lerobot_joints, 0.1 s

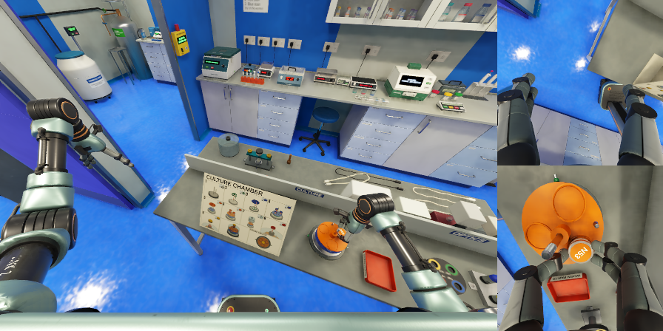R joints -7 36 104 36 -94 36, 388 -396 103, 0 0 -100, 88 -47 0, 31, tips 0 -25 145, 12 24 147, -12 23 147. L joints 44 40 71 32 -113 76, 563 533 336, 9 3 -100, 0 -100 -3, 126, tips 0 75 145, 12 -74 147, -12 -74 147. Torso joints 928. Base. Head 0 48. Camera 133 1 808, 67 0 -75, 0 -100 0
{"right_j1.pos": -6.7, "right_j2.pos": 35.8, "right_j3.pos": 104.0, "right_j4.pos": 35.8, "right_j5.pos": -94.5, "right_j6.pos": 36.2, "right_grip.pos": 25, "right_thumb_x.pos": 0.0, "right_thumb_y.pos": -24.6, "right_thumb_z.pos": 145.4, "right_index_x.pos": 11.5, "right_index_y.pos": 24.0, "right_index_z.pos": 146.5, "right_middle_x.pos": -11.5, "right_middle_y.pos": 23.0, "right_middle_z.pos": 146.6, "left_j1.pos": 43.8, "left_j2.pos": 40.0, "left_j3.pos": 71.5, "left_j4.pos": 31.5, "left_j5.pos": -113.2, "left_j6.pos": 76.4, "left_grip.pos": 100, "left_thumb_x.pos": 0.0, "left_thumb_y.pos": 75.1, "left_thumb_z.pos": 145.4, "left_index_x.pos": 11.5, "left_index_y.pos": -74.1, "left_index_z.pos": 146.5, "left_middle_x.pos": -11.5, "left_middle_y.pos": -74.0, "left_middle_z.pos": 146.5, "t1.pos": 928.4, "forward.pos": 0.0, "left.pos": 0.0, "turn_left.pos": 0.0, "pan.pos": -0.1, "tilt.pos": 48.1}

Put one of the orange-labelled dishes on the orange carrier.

{"right_j1.pos": -6.9, "right_j2.pos": 35.2, "right_j3.pos": 103.4, "right_j4.pos": 35.1, "right_j5.pos": -93.8, "right_j6.pos": 35.6, "right_grip.pos": 13, "right_thumb_x.pos": 0.0, "right_thumb_y.pos": -15.0, "right_thumb_z.pos": 142.6, "right_index_x.pos": 11.5, "right_index_y.pos": 16.4, "right_index_z.pos": 144.8, "right_middle_x.pos": -11.5, "right_middle_y.pos": 15.5, "right_middle_z.pos": 144.8, "left_j1.pos": 43.8, "left_j2.pos": 40.0, "left_j3.pos": 71.5, "left_j4.pos": 31.6, "left_j5.pos": -113.2, "left_j6.pos": 76.4, "left_grip.pos": 100, "left_thumb_x.pos": 0.0, "left_thumb_y.pos": 75.2, "left_thumb_z.pos": 145.4, "left_index_x.pos": 11.5, "left_index_y.pos": -74.1, "left_index_z.pos": 146.5, "left_middle_x.pos": -11.5, "left_middle_y.pos": -74.1, "left_middle_z.pos": 146.5, "t1.pos": 928.4, "forward.pos": 0.0, "left.pos": 0.0, "turn_left.pos": 0.0, "pan.pos": 0.1, "tilt.pos": 48.1}
